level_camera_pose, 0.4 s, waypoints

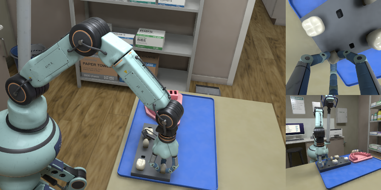R 114 850 718, 0 100 -1, 92 0 39, 22, tips 0 -17 146, 17 10 146, -17 10 147. Base. Camera 905, 3 59 81, 100 -5 0
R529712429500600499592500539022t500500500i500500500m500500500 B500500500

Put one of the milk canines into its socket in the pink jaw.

R529711429500600499592500539007t500507497i492496496m508494496
